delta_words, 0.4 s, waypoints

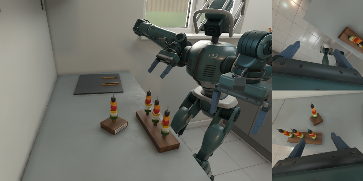R 108 282 820, -59 70 -40, -56 0 83, 84. L 285 275 417, 0 100 0, -59 0 80, 110. Base. Camera 508, 1 42 91, 100 -3 0

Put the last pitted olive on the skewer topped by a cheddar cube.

R right 1 up 8 away 11 tipaway 0 open 6 L right 0 B500500500
